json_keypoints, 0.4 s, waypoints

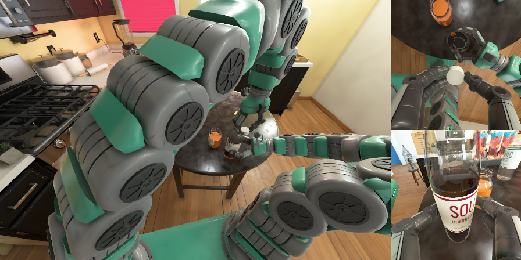R 391 -278 76, 40 86 -33, 91 -42 0, 45, tips 0 -31 144, 12 31 146, -12 33 146. L 338 -273 248, 0 0 -100, -3 -100 0, 21, tips 0 20 145, 12 -19 146, -12 -18 146. Camera 30 -17 590, 70 -14 -70, -20 -98 0
{"right": {"points": [343.3, -380.5, 115.7, 361.4, -264.0, 76.2, 420.5, -291.3, 76.3], "thumb": [0.0, -30.6, 144.1], "index": [11.5, 30.8, 145.7], "middle": [-11.5, 32.5, 146.0]}, "left": {"points": [338.1, -273.2, 368.1, 337.2, -294.1, 248.2, 338.3, -252.9, 248.1], "thumb": [0.0, 20.1, 144.8], "index": [11.5, -18.6, 145.9], "middle": [-11.5, -18.0, 145.8]}}

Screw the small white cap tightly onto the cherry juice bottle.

{"right": {"points": [343.3, -380.4, 115.8, 368.2, -267.1, 76.2, 413.7, -288.2, 76.2], "thumb": [0.0, 1.4, 132.0], "index": [11.5, 4.2, 137.4], "middle": [-11.5, 5.2, 137.5]}, "left": {"points": [338.0, -273.2, 368.2, 337.3, -286.8, 248.2, 338.1, -260.3, 248.2], "thumb": [0.0, -11.5, 129.3], "index": [11.5, 9.9, 132.1], "middle": [-11.5, 7.5, 133.6]}}
